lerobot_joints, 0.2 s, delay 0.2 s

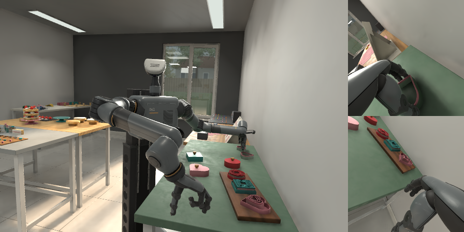R joints 79 63 -85 70 131 -57 -60, 665 -258 106, -1 -1 -100, 36 93 -1, 85, tips 17 -4 123, 28 97 125, 6 97 124, -13 40 67. L joints -27 53 35 80 21 -86 87, 175 818 33, 0 1 -100, 52 -85 0, 72, tips 17 -2 124, 28 -90 125, 6 -91 125, -13 -40 66. Torso joints 667. Base. Camera 1103 -687 481, -77 62 -13, 62 78 5
{"right_j1.pos": 79.4, "right_j2.pos": 62.9, "right_j3.pos": -84.5, "right_j4.pos": 70.1, "right_j5.pos": 131.2, "right_j6.pos": -56.5, "right_j7.pos": -59.5, "right_grip.pos": 89, "right_thumb_x.pos": 16.8, "right_thumb_y.pos": -4.4, "right_thumb_z.pos": 123.3, "right_index_x.pos": 28.2, "right_index_y.pos": 97.4, "right_index_z.pos": 124.6, "right_middle_x.pos": 5.6, "right_middle_y.pos": 97.3, "right_middle_z.pos": 124.4, "right_ring_x.pos": -13.1, "right_ring_y.pos": 40.4, "right_ring_z.pos": 66.7, "left_j1.pos": -26.6, "left_j2.pos": 52.5, "left_j3.pos": 34.8, "left_j4.pos": 80.5, "left_j5.pos": 20.8, "left_j6.pos": -86.0, "left_j7.pos": 87.5, "left_grip.pos": 75, "left_thumb_x.pos": 16.8, "left_thumb_y.pos": -2.2, "left_thumb_z.pos": 123.8, "left_index_x.pos": 27.5, "left_index_y.pos": -90.0, "left_index_z.pos": 124.9, "left_middle_x.pos": 5.6, "left_middle_y.pos": -90.5, "left_middle_z.pos": 125.0, "left_ring_x.pos": -13.1, "left_ring_y.pos": -40.2, "left_ring_z.pos": 66.5, "t1.pos": 667.5, "forward.pos": 0.0, "left.pos": 0.0, "turn_left.pos": 0.0}

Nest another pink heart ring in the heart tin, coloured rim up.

{"right_j1.pos": 79.3, "right_j2.pos": 62.9, "right_j3.pos": -84.5, "right_j4.pos": 70.1, "right_j5.pos": 131.3, "right_j6.pos": -56.6, "right_j7.pos": -59.6, "right_grip.pos": 89, "right_thumb_x.pos": 17.0, "right_thumb_y.pos": -3.9, "right_thumb_z.pos": 123.3, "right_index_x.pos": 28.5, "right_index_y.pos": 97.1, "right_index_z.pos": 124.5, "right_middle_x.pos": 5.6, "right_middle_y.pos": 97.1, "right_middle_z.pos": 124.4, "right_ring_x.pos": -13.3, "right_ring_y.pos": 39.9, "right_ring_z.pos": 66.1, "left_j1.pos": -30.7, "left_j2.pos": 53.7, "left_j3.pos": 39.7, "left_j4.pos": 89.1, "left_j5.pos": 23.8, "left_j6.pos": -89.7, "left_j7.pos": 82.7, "left_grip.pos": 56, "left_thumb_x.pos": 17.7, "left_thumb_y.pos": -21.5, "left_thumb_z.pos": 123.9, "left_index_x.pos": 26.5, "left_index_y.pos": -79.0, "left_index_z.pos": 124.8, "left_middle_x.pos": 5.6, "left_middle_y.pos": -79.6, "left_middle_z.pos": 123.8, "left_ring_x.pos": -13.2, "left_ring_y.pos": -40.2, "left_ring_z.pos": 61.3, "t1.pos": 667.6, "forward.pos": 0.0, "left.pos": 0.0, "turn_left.pos": 0.0}
